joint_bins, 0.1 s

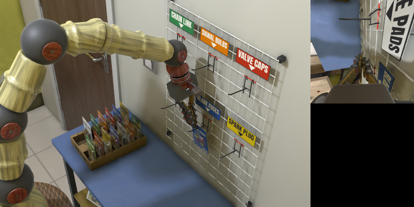R joints -10 9 18 91 -12 50 -87, 645 63 315, 22 -12 -97, 95 24 18, 0. Torso joints 238. Base. Camera 133 -851 1249, 29 71 -64, 92 -39 -1

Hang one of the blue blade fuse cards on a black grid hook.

128 128 127 128 128 129 128 20 128 128 128 128
